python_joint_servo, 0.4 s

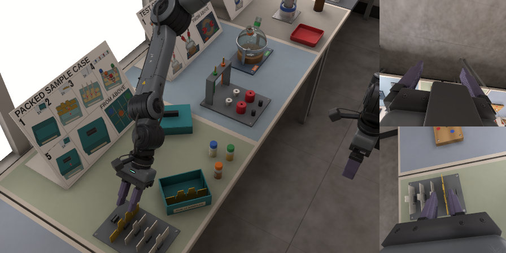R joints 9 52 -23 66 -21 -29 -101, 516 -611 99, 52 -29 -81, -50 -87 0, 28. L joints 20 -8 -34 93 11 -114 84, 463 -9 261, 0 -1 -100, 86 -51 1, 94. Torso joints 614. Base. Camera 1167 -409 1112, -69 -3 -73, -4 100 0
right.servo_j([0.151, 0.909, -0.401, 1.156, -0.370, -0.499, -1.767])
right.gripper.move(0.028)
left.servo_j([0.341, -0.146, -0.586, 1.624, 0.195, -1.986, 1.459])
left.gripper.move(0.094)
torso.move(0.614)
base.move(0.000, 0.000, 0.000)

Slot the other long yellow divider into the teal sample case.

right.servo_j([0.169, 0.896, -0.412, 1.124, -0.361, -0.485, -1.783])
